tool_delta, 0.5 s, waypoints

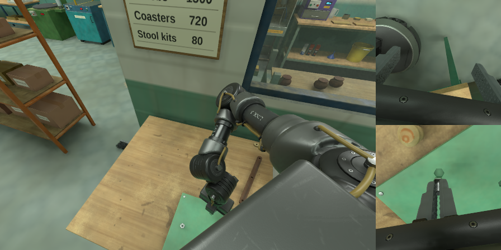R 100 686 202, 0 100 1, 80 0 -60, 6. L -529 604 -78, 0 100 0, -63 0 78, 110. Base. Camera 766, 0 72 69, 100 0 0

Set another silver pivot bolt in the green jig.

R500500507500500500494 L499500500500500500500 B500500500
